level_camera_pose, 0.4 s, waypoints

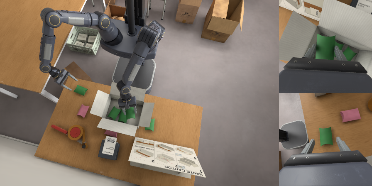R -514 1129 486, 53 82 -23, -41 0 -91, 75. L -72 1082 260, 13 88 -46, -99 9 -11, 62. Base. Camera 1226, -1 94 35, 100 1 0
R372782372553582477459500409075 L482770315513588454401509489062 B500500500

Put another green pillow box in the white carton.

R376792369553582478460501408075 L483782314513588454401509489060
